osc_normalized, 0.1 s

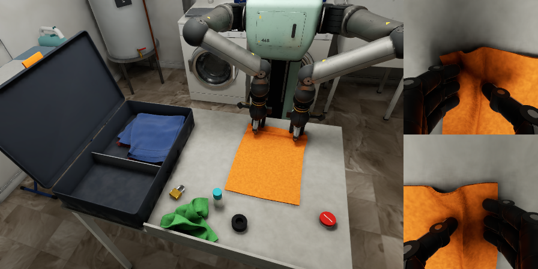R 394 -28 20, -4 -1 -100, -100 0 4, 32, tips 0 -25 144, 23 23 146, 0 24 146, -23 23 146. L 400 147 21, -3 0 -100, 100 -1 -3, 27, tips 0 23 145, 23 -22 147, 0 -21 147, -23 -21 147. Base. Camera 1267 105 853, -64 -31 -70, -34 93 -10

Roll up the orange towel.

[0.007, 0.000, 0.000, 0.000, 0.000, 0.000, 0.60, 0.000, 0.010, 0.000, 0.000, -0.006, 0.000, 0.000, -0.006, 0.000, 0.000, -0.010, 0.000, 0.008, 0.002, 0.002, 0.000, 0.000, 0.000, 0.71, 0.000, -0.008, 0.000, 0.000, 0.008, 0.000, 0.000, 0.008, 0.000, 0.000, 0.008, 0.000, 0.000, 0.000, 0.000]
